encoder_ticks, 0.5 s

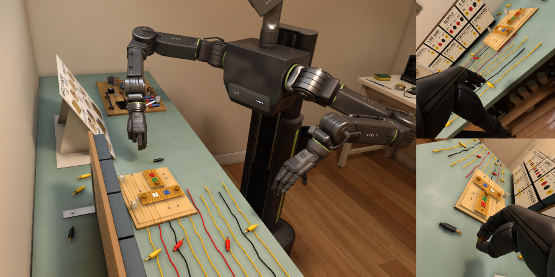R joints 101 51 -116 105 97 -36 -7, 516 -141 66, -1 -1 -100, 55 84 -2, 6, tips 12 30 104, 20 45 105, 5 52 105, -8 36 47, -18 35 42. L joints 130 109 -125 131 83 -64 0, 378 361 116, 0 0 -100, -91 42 0, 81, tips 13 10 103, 18 -89 104, 3 -90 105, -11 -90 102, -24 -88 86. Torso joints 645. Base. Camera 1133 705 679, -66 -58 -48, -69 72 8
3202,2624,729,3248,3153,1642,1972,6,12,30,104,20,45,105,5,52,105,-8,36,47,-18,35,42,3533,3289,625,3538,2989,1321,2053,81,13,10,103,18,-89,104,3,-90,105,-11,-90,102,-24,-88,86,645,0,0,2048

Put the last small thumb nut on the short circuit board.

3101,2420,822,3043,3291,1602,1757,0,12,42,100,19,42,103,5,43,101,-9,36,47,-18,35,43,3532,3291,626,3540,2989,1321,2052,81,13,10,103,18,-89,104,3,-90,105,-11,-90,102,-24,-88,86,646,0,0,2048
